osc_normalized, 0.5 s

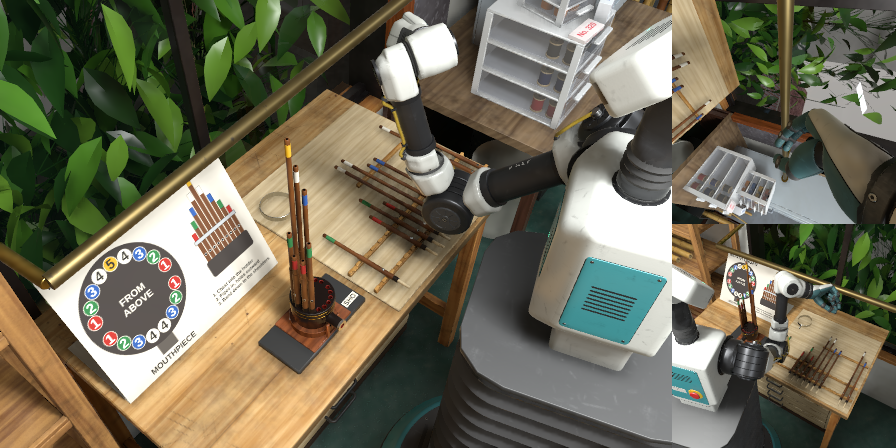R 386 -397 418, -24 -79 -56, 96 -27 -2, 10, tips 15 35 124, 24 59 125, 7 61 125, -10 40 65, -22 39 59. Base. Camera 145 643 1136, 24 -60 -76, -93 -38 0

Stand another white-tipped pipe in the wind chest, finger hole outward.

[0.397, -0.042, -0.519, 0.226, 0.269, 0.554, 0.80, 0.000, 0.000, 0.000, 0.000, 0.000, 0.000, 0.000, 0.000, 0.000, 0.000, 0.000, -0.006, 0.000, 0.000, 0.000, 0.000, 0.000, 0.000]
